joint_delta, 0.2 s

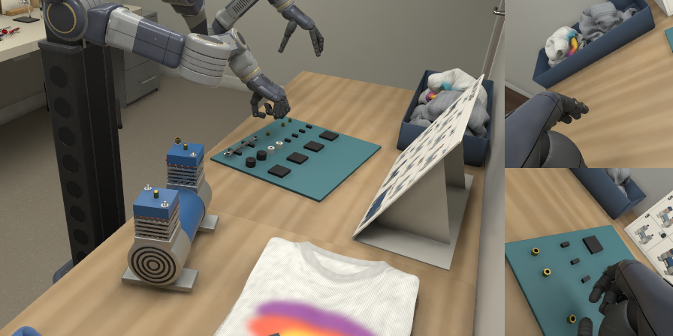R joints -9 77 -101 90 39 -78 90, 398 154 854, 0 0 -100, 95 32 0, 10, tips 18 29 107, 17 65 108, 6 43 74, -10 40 66, -21 39 59. L joints 92 47 -51 116 50 -99 5, 374 448 974, 0 0 -100, -97 -26 0, 96, tips 15 12 123, 21 -106 124, 4 -106 125, -13 -107 122, -28 -104 102. Torso joints 552. Base. Camera 857 -1070 1425, -33 81 -49, 91 40 5

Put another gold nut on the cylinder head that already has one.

R500495497497495504501499t500500500i500500500m500500500r500500500l500500500 B500500500
